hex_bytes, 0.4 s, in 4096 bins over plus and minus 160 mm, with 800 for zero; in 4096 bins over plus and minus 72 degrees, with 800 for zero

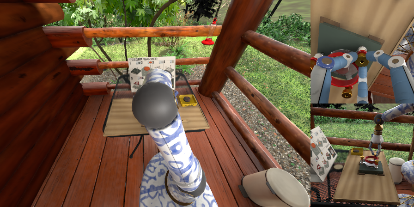R 49 537 447, 1 100 1, -9 1 -100, 20, tips 0 -19 146, 16 7 146, -15 10 145. Camera 1378, 0 73 69, 100 0 0

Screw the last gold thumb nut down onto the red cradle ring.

8087FD80B8087FE7FFDAC8007778368C180B84D78D885849
